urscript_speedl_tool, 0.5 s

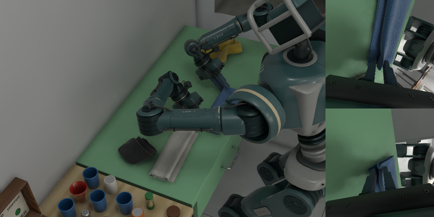R 136 1363 1554, 57 76 -30, 68 -64 -36, 18. L 41 1363 1359, 57 76 -30, 68 -65 -35, 18. Base. Camera 2174, -6 68 73, 100 8 0

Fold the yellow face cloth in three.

speedl(in_tool([0.003, -0.008, -0.033, 0.10, 0.01, 0.01]), a=5) # right
rq_move(212) # right
speedl(in_tool([-0.004, -0.007, -0.032, 0.10, 0.00, 0.00]), a=5) # left
rq_move(213) # left
set_base([0.000, 0.000, 0.000])
